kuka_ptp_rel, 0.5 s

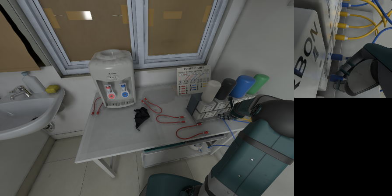R joints 31 29 102 21 65, 595 -274 792, 41 39 -82, 13 -92 -37, 6, tips 13 35 125, 20 58 127, 3 55 126. Torso joints 437. Base. Camera 22 190 1397, 73 15 -66, 20 -98 0

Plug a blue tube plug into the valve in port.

PTP_REL {A1 -0.81, A2 0.72, A3 -1.11, A4 0.10, A5 0.16}
GRIP(0.0)
SET_index({index_x -0.2, index_y -0.6, index_z -1.0})
SET_base({forward -0.1, left 0.0, turn_left -0.07})
